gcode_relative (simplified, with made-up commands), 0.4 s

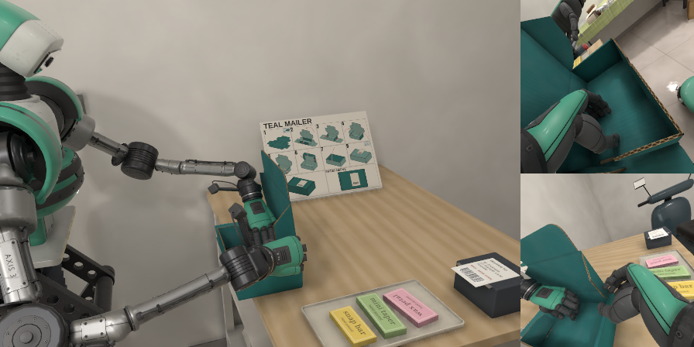R 521 -186 135, 12 86 -50, 99 -9 8, 26, tips 15 27 124, 20 68 126, 4 68 125, -13 68 122, -27 69 109. L 521 21 17, -1 0 -100, -9 100 0, 42, tips 16 -17 124, 21 -74 125, 4 -75 125, -12 -76 122, -28 -79 110. Base. Camera 271 -985 624, 25 91 -35, 96 -28 -5

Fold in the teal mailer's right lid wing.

T1 G91 G1 X4.1 Y42.1 Z4.8 A0.3 B2.9 C-11.0 S25.0
T1 M100 (index) -0.1 -1.6 -0.5
T2 G91 G1 X0.0 Y0.0 Z0.0 A0.0 B0.0 C0.0 S40.8
T2 M100 (thumb) 0.2 1.1 0.1
T2 M100 (index) 0.2 -2.2 0.0
